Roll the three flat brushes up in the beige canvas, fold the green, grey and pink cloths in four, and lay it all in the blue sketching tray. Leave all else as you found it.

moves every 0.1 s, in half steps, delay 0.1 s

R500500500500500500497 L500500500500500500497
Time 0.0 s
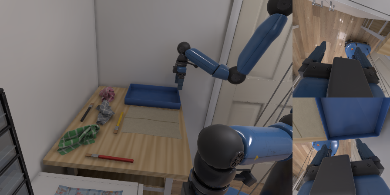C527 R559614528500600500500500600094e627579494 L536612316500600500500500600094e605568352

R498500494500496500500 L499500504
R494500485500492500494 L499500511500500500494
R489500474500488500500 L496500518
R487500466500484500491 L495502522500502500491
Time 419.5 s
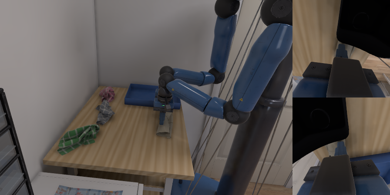C527 R533638488500600500401500511000e608588514 L530638458500600500599500490000e592587409

R500504500 L502504499
R500504500
R500504500
L500502500
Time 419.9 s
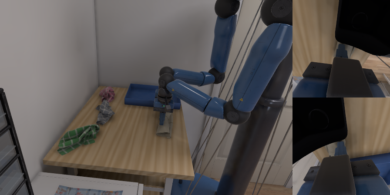C527 R533639488500600500401500511000e608588514 L530638458500600500599500490000e593587409

R500502500
R500502500
R500502500
R500502500
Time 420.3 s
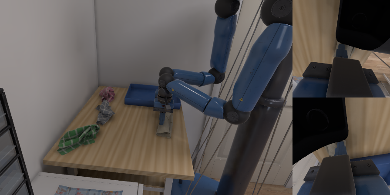C527 R533640488500600500401500511000e608588514 L530638458500600500599500490000e593587409

R500504500
hold
hold
hold
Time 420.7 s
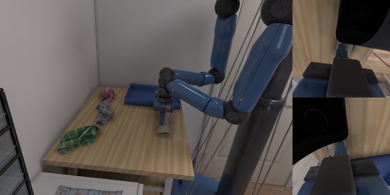C527 R533640488500600500401500511000e608588514 L530638458500600500599500490000e593587409

R502502499 L502500499
R506502500 L506502498
R508502500 L508502498
R508504498 L508500500
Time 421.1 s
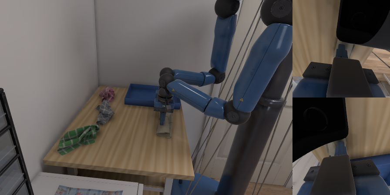C527 R534640488500600500401500511000e609587514 L530638458500600500599500489000e593587409

R510504497 L508502500
R510502499 L508502498
R510502499 L508500498
R510504499 L508498500
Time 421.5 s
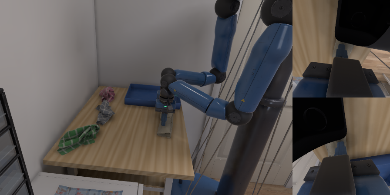C527 R535641488500600500401500511000e610587514 L532639457500600500599500490000e594588408

R508502500 L508500500
R510502499 L508502500
R510502497 L508502500
R508502498 L508502500
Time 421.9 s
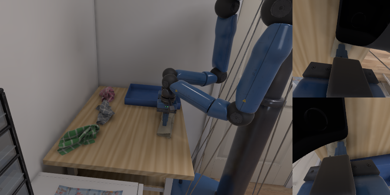C527 R537641488500600500401500511000e612587515 L534639457500600500599500490000e595588407

R508502500 L508502498
R510502499 L508504498
R510502499 L508504500
R510502499 L508502500
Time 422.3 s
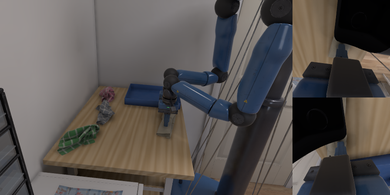C527 R539641487500600500401500511000e613587516 L536639457500600500599500489000e597588406

R510504499 L508502498
R508504500 L508502498
R508502500 L508502500
R510502499 L506502500
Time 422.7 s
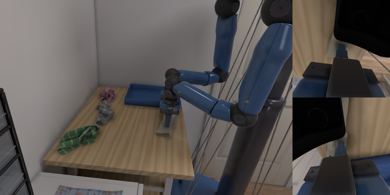C527 R540641487500600500401500511000e615587517 L537640457500600500599500490000e598588405

R510504499 L506502500
R510502499 L508502500
R510502499 L508502498
R510504497 L508502498
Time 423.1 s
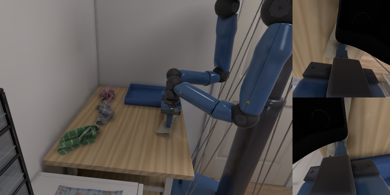C527 R542641487500600500401500511000e616586517 L539641457500600500599500490000e599588404

R510502497 L508502500
R508504500 L508502500
R508504500 L508502498
R510502499 L508502498
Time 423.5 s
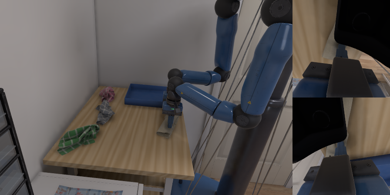C527 R544641487500600500401500511000e617586518 L541641457500600500599500490000e600588403

R510502499 L508500500
R510504499 L508500500
R510504499 L508500500
R510504499 L508502498
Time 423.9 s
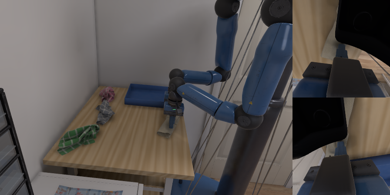C527 R546641487500600500401500511000e619586519 L543641456500600500599500490000e601588402

L506502498
R504504499 L504500499
hold
hold
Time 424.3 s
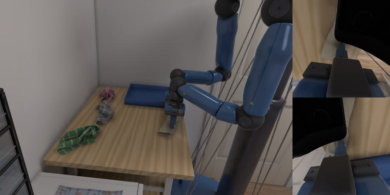C527 R547641487500600500401500511000e619585520 L544641456500600500599500490000e602588402

hold
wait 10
L500488500
L500474500
L498466499
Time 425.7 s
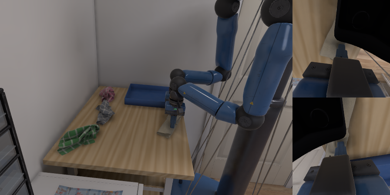C527 R547641487500600500401500511000e620585520 L544640456500600500599500490000e602588402

L496464493499502498510
L483464482498502501500
L469464467499500504520
L454466450502500508500
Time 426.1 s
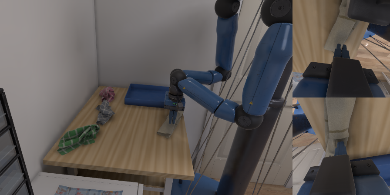C527 R547641487500600500401500511000e620585520 L541632453499600500599501489013e601588402

L445470442500500508510
L449478447500500506500
L461484461499500504500
L480492480
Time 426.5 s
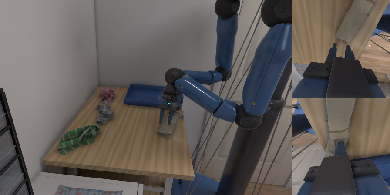C527 R547641487500600500401500511000e620585520 L530626442495600501599505489030e601588403

L495498495
L500500500501500502500
hold
hold
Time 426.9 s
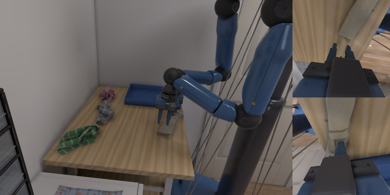C527 R547641487500600500401500511000e620585520 L529625440493600501599507489030e600588403

hold
R496504501
R492504502
R490504501
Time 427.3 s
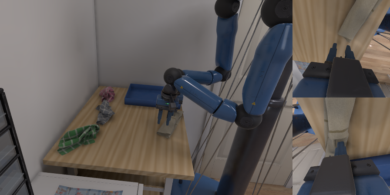C527 R546641487500600500401500511000e619586519 L529625440493600501599507489030e601588403

R488504501
R488504501
R488504501
R488504501
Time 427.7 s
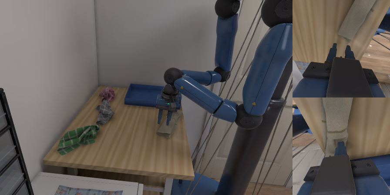C527 R544641487500600500401500511000e618586518 L529625440493600501599507489030e601588403

R486504502
R486504502
R488504503
R490504503
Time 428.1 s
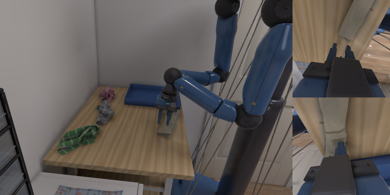C527 R542641487500600500401500511000e616586517 L529625440493600501599507489030e601588403

R488504501
R488502501
R488502501
R488502501
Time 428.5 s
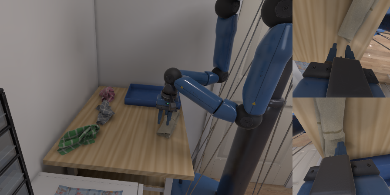C527 R540641487500600500401500511000e614587516 L529625440493600501599507489030e601588403

R488502501
R488502501
R490502503
R490502503
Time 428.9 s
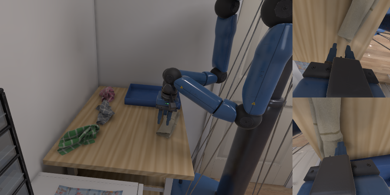C527 R537641488500600500401500511000e612587515 L529625440493600501599507489030e601588403

R490502501
hold
R498500501
hold
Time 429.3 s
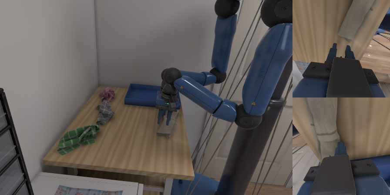C527 R536641488500600500401500511000e611587515 L529625440493600501599507489030e601588403

R500500500
R500498500
R500490500
R500480500
R500472500
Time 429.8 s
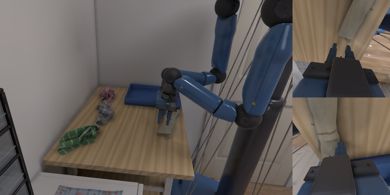C527 R536640488500600500401500511000e611587515 L529625440493600501599507489030e601588403

R500468500500500500510
R493470506499500502509
R487470514499500504515
R476468525501500504500
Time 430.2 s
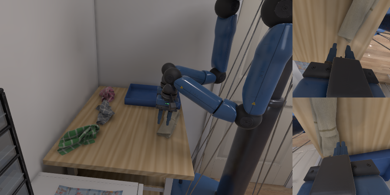C527 R535633489499600500401499511008e610587514 L529625440493600501599507489030e601588403

R465470534502500506514
R457470540502500508500
R455472543502500508522
R455474541502500508500
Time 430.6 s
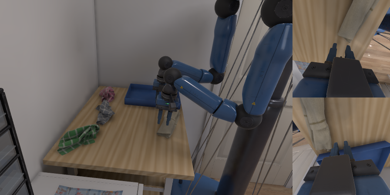C527 R527627496494600500401494511026e607588512 L529625440493600501599507489030e601588403

R455476541502500508500
R452476539502500508500
R450478538500500508503
R446482537500500508500
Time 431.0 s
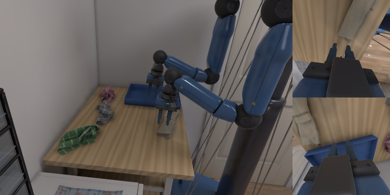C527 R516621505488599501401488511033e600588511 L529625440493600501599507489030e601588403

R445484535502500508500
R458486528502500506500
R472490520501500504500
R486496510
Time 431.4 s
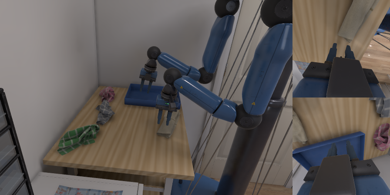C527 R506618512484599501402484511033e591587511 L529625440493600501599507489030e601588403

R497498503
R500498500501500502500
hold
hold
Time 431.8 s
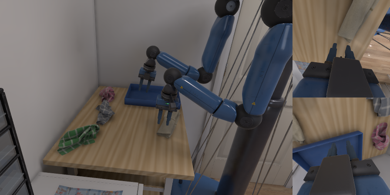C527 R505618513483598502402483511033e590587511 L529625440493600501599507489030e601588403

L500498500
R500498500
Re494514500 L500498500e495516503
Re488526501 Le491528504
Re485530500 Le489532507
Re487526499 Le489528507
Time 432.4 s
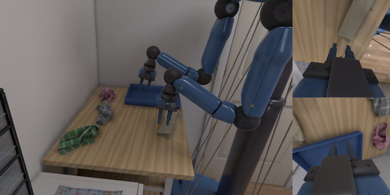C527 R505618513483598502402482511033e589590511 L529625440493600501599507489030e600591403

R500502500e490522501 L500500500e491524504
Re494514500 Le495516503
hold
hold
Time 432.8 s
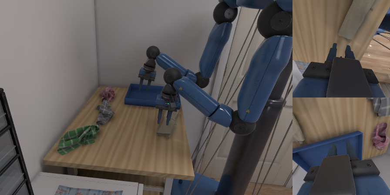C527 R504618513482598502402482511033e587595511 L529625440493600501599507489030e598596404

hold
hold
R492500486498502499500 L492500494498502501500
R482500470496502499500 L486496485498504501500
R472502458494502500500 L478494479499506502500
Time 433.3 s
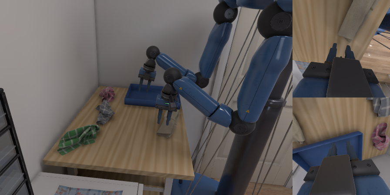C527 R504618512483599501402483512033e586595511 L528625440493600500599507488030e598596404

R465504447490504501497 L473492474499506504497
R460502436487504499500 L467490469499508504500
R455502431487504499500 L464488466499510504500
R451504424485506500500 L459488463497510505500
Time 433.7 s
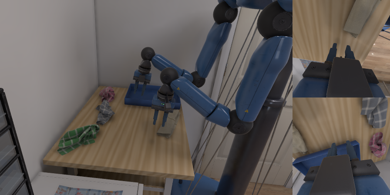C527 R497618500483598495402484515033e579594509 L522623434491600500598509483030e595596405

R447504417484506500500 L456488460497510505497
R444502413484506500497 L453488456497512505500
R441502410484508500496 L451486455498512507500
R438504407482508501500 L453484454498512507500
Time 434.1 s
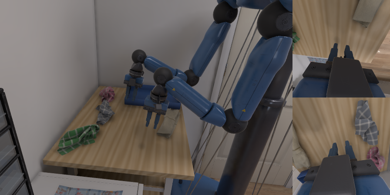C527 R485619482484597485403487521027e568590505 L513621425487599500596512475025e590596406

R438502405482506501500 L451484455498512507500
R440502406482506501500 L451486455496512507500
R440502406482508501497 L451486455496512507497
R441502410482508501500 L453484456498512507500
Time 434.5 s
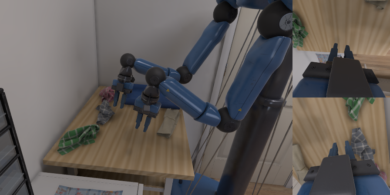C527 R472620461483595473404491528026e556584498 L502618415482598499592516465025e584595405

R442502414484506500500 L456484458497512505500
R445502417484506500500 L456486460497510505500
R449500424485506500500 L459488463497510505500
R456500433488506501500 L465490468499510504500
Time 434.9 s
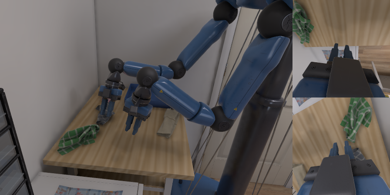C527 R459621442482591462406496534023e545574491 L492614406479598499588519457022e576593404

R460500440488504501496 L470490471499508504497
R466500449490504501500 L475490476499506504500
R471500460492504500495 L478492481499506504500
R481500474494502502500 L486494487
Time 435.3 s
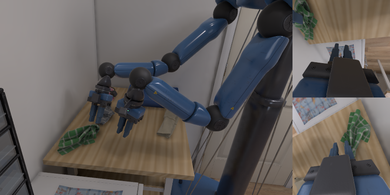C527 R451621428482587455407499537023e535563484 L485612399476597500585521451019e571591402

R488498485 L492496492
R494500493498500501500 L497498497498500501500
hold
hold
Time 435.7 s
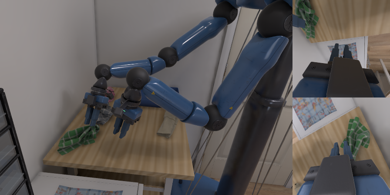C527 R448622423481586453407500538018e531557482 L482612397475597500584522450019e569591401

hold
L500500500
hold
R502504499 L500504500
R502516499e502522501 L500516500e500518500
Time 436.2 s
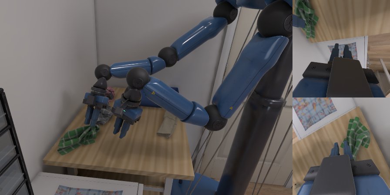C527 R448622424481586453407500538018e531557482 L482612397474597500584522450019e569591401

R500532500e502540501 L500532500e500536500
R500546500e500546500 L500544500e500546500
R498548501e500542500 L500548500e504544499
R500548500e500542500 L500548500e504542499
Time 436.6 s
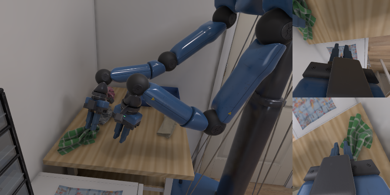C527 R448628424481586453408500538018e532564482 L483618397474597500584522450019e569597401

R500538500e502542499 L500538500e500540500
R500522500e502538501 L502524499e496534499
hold
hold
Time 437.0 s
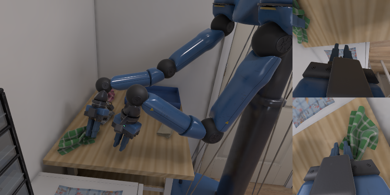C527 R448637424481586453407500538018e532573482 L483627397474597500584522450019e569606401

hold
hold
hold
hold
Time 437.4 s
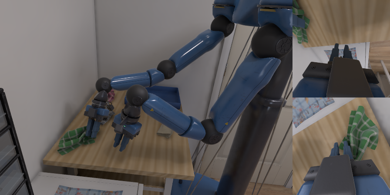C527 R448637424481586453408500538018e532573482 L483627397474597500584522450019e569606401

R499506496
R498514494
R498516492
R498518492
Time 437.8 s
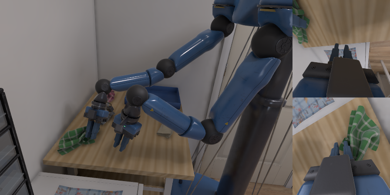C527 R447639423481586452407500538018e531571481 L483627397474597500584522450019e569606401

R499516498
R503514503
R502512506
R502508506
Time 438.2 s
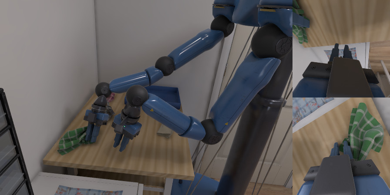C527 R447642422481586453407500538018e529568480 L483627397474597500584522450019e569606401

R503504503
R502502501
hold
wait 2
R500504500
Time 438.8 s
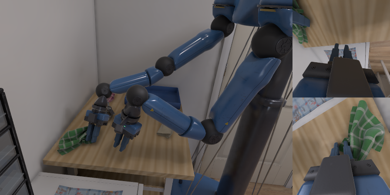C527 R448643423481586452407500538018e529569481 L483627397474597500584522450019e569606401

R499506498
hold
L498500501
hold
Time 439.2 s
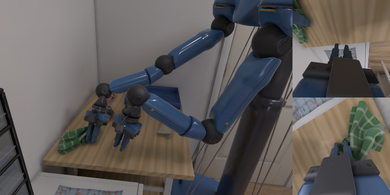C527 R447643423481586452407500538018e528567480 L483627397474597500584522450019e569606401

R500506500500500500495
hold
R499506502500500500491
R497506503
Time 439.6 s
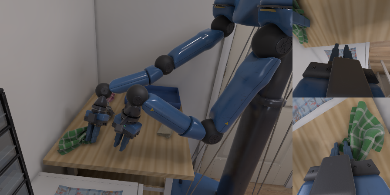C527 R447643423481586452407500538013e528567480 L483627397474597500584522450019e569606401

R496506501502500499497
R496508501
R499506502500502500505
R499506504
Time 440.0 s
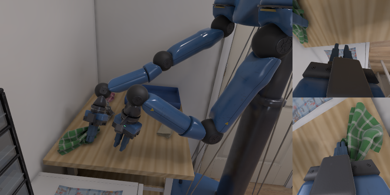C527 R446643423480586453407500538002e525561479 L483627397474597500584522450019e569606401

hold
hold
hold
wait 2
R503506503502500499495e493490498
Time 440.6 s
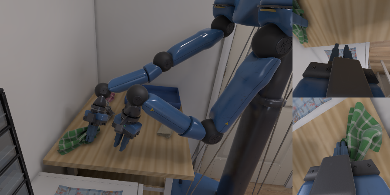C527 R446643423480586452408500539004e526563480 L483627397474597500584522450019e569606401

Re493488498
R502506501e496498499
Re498504501
hold
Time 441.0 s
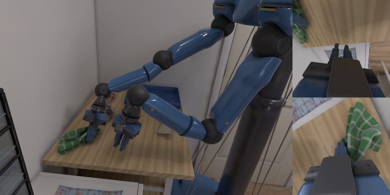C527 R446643423480586453408500539000e525561480 L483627397474597500584522450019e569606401

hold
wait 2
R504502501
R507496502
R511488503500498500500
